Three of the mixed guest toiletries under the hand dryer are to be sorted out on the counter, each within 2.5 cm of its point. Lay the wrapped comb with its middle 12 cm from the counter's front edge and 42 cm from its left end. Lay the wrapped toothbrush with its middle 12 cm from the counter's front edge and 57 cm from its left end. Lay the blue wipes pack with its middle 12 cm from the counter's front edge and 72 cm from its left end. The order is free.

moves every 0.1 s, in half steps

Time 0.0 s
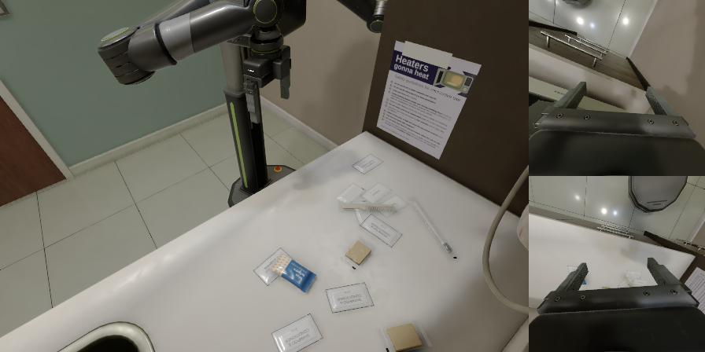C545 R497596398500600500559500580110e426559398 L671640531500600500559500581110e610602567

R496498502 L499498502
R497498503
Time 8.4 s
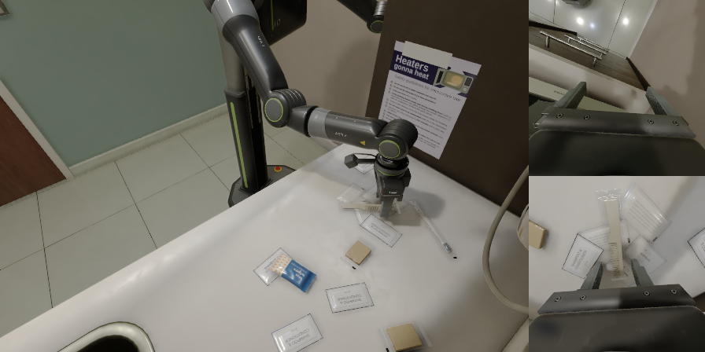C545 R565656368507600501513498599049e505605415 L671640531500600500559500581110e610602567

R497520503
R497510503500500500497
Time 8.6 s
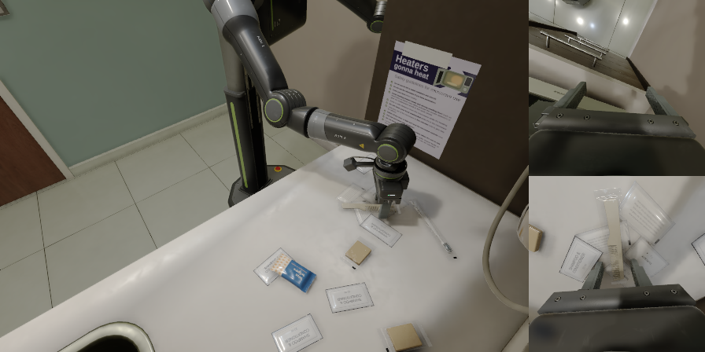C545 R565658368507600501513498599046e505606416 L671640531500600500559500581110e610602567

hold
R499498502500500500497
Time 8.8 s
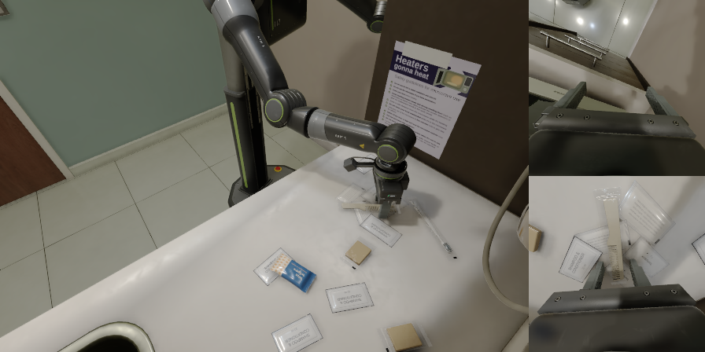C545 R565658368507600501513498599043e505606416 L671640531500600500559500581110e610602567

hold
R496498502500500500497
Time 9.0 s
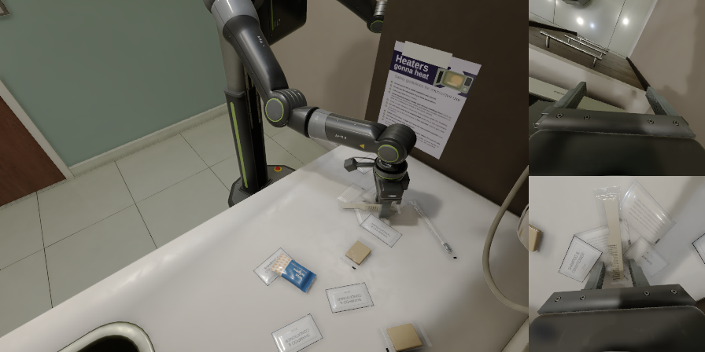C545 R566658368507600501513498599040e505606416 L671640531500600500559500581110e610602567

R496498502
R496498502500500500497
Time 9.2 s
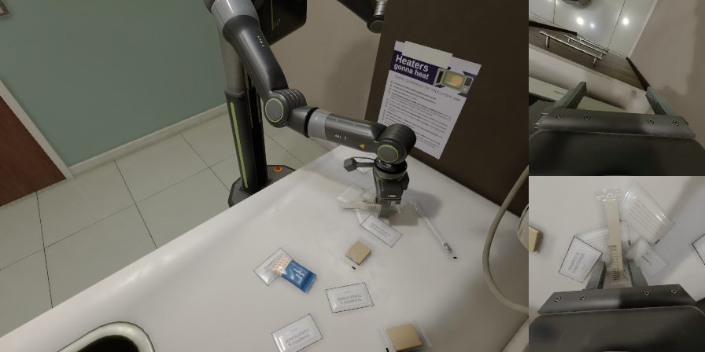C545 R565658368507600501513498599037e505606416 L671640531500600500559500581110e610602567

hold
R497498500500500500497
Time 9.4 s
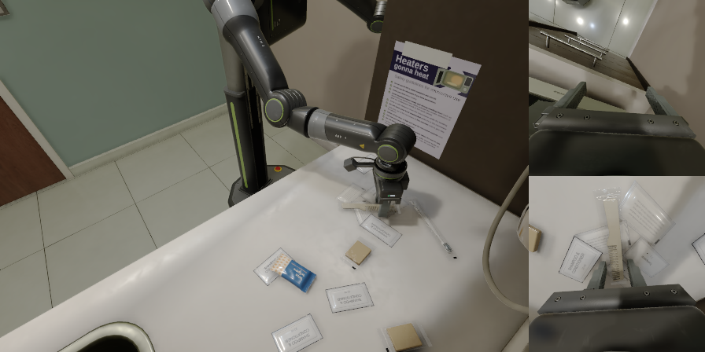C545 R565658368507600501513498599034e505606416 L671640531500600500559500581110e610602567

hold
R499498502501500498497
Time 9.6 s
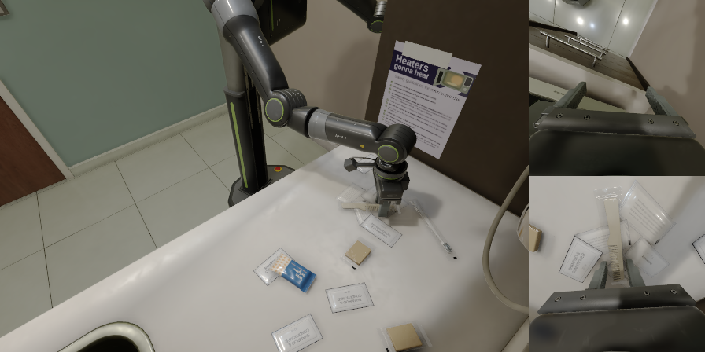C545 R565658368507600502513498599033e505606416 L671640531500600500559500581110e610602567

R497498503
R496498502500500500500
